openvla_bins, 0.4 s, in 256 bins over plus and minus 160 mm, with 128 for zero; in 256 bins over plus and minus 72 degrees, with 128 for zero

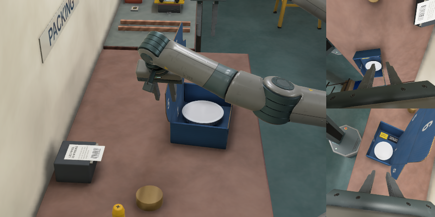R 158 -280 1864, -2 94 33, -100 0 -5, 40. L 8 -38 1550, 12 47 88, -98 -8 18, 40. Base. Camera 1041, 0 -84 -54

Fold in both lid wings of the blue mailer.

90 130 128 124 145 134 80 128 129 130 128 128 128 79 128 128 128
